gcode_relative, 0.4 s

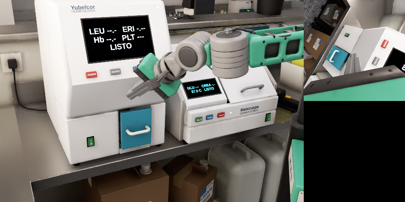R 245 -571 274, -32 -73 -61, 24 -68 69, 0. Camera 1021 -238 604, -87 -31 -39, -34 94 2

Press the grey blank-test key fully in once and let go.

G91 G1 X2.5 Y-33.6 Z49.3 A0.4 B-0.1 C0.0 S0.3
